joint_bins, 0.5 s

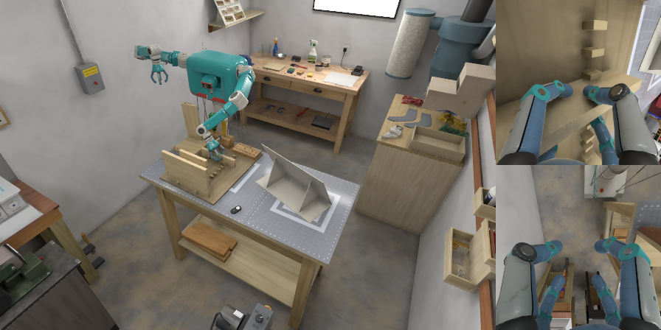R joints 77 78 -43 130 115 -105 30, 310 -278 1318, -1 -1 -100, 72 70 -1, 56, tips 0 -34 123, 35 0 123, 0 35 123, -34 0 123. L joints 77 40 -105 75 71 -85 12, 507 357 1009, 1 61 -79, -69 58 43, 22, tips 0 17 121, 18 0 122, 0 -18 122, -18 0 122. Torso joints 653. Base. Camera 1657 1228 2123, -67 -39 -63, -50 86 0

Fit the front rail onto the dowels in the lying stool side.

128 128 128 128 128 128 128 112 128 128 128 128 128 128 128 128 128 128 128 128 143 138 129 146 138 121 129 14 128 126 125 126 128 124 128 130 124 130 128 124 128 128 128 128
